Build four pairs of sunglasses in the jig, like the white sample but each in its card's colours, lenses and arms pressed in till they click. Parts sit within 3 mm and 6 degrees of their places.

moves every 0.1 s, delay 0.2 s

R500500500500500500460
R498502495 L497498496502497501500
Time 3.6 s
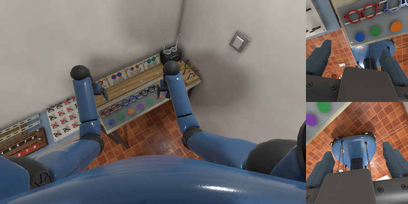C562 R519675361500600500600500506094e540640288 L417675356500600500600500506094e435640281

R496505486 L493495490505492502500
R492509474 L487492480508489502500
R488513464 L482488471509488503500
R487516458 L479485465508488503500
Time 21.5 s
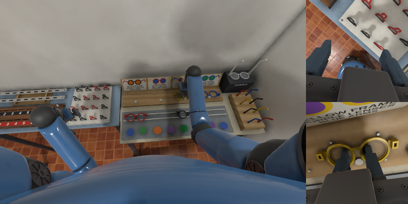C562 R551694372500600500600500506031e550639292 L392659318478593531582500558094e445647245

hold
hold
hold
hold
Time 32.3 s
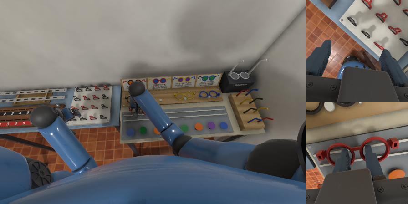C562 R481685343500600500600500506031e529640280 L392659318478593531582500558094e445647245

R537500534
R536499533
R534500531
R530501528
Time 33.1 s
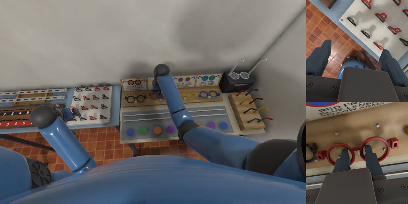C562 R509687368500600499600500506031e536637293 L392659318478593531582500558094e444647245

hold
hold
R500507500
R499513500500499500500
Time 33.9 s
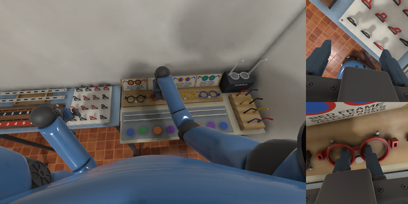C562 R510692369500600500600500507031e536636294 L392659318478593531582500558094e445647245

hold
hold
R500500500
hold
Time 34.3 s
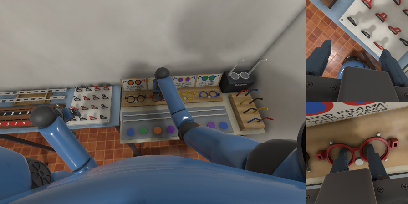C562 R510694369500600500600500507044e536637294 L392659318478593531582500558094e445647245

hold
R500490500
R500481499500502500512
R500482498500508500500
R500487494500515500500
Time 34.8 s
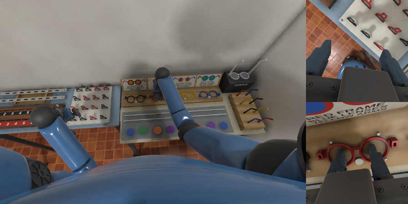C562 R510691369500600500600500507045e536637293 L392659318478593531582500558094e445647245

R499491488500518500500
R498495483500518500500
R498497478500519500500
R498499473500519500500
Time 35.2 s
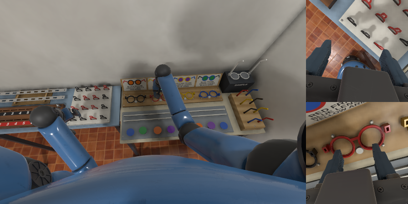C562 R510686366500600500599500488057e537638291 L392659318478593531582500558094e445647245

R497500470500518500500
R497500469500518500500
R497500469499519500500
R497500470499519500500
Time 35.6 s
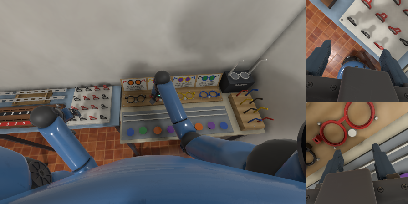C562 R508685353500600501590500457057e539643279 L392659318478593531582500558094e445647245

R498500470500518500500
R498500469500518500500
R497500469500519500500
R497500470499519500500
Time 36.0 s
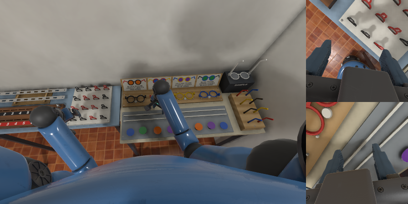C562 R507685341500600500577500436057e542645271 L392659318478593531582500558094e445647245

R497500470499518500500
R497500470500518500500
R497500471500518501500
R498501473500519501500
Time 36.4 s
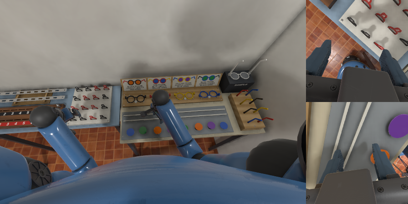C562 R506685328500600500555500417057e545646262 L392659318478593531582500558094e445647245

R498503478500519500500
R498504483499518500500
R499506490499518500500
R499506495500517500500
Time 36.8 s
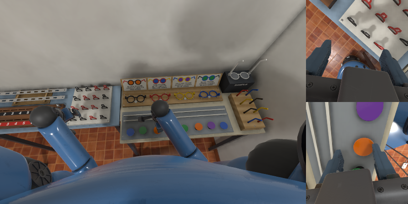C562 R505686316500600501530501404057e550647254 L392659318478593531582500558094e445647245

R500504498500511500500
hold
hold
hold
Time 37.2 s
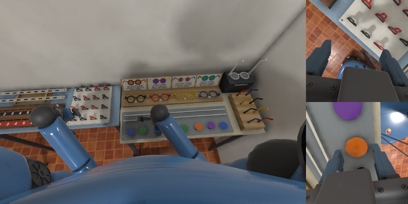C562 R504688313500600500507500400057e552647251 L392659318478593531582500558094e445647245

R499507500
R499513500
R500512500
R500507500
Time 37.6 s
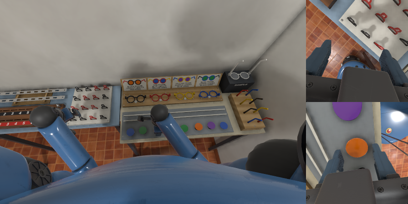C562 R504690313500600500506500400057e552647251 L392659318478593531582500558094e445647245

R500503500
hold
R500500500500500500484
hold
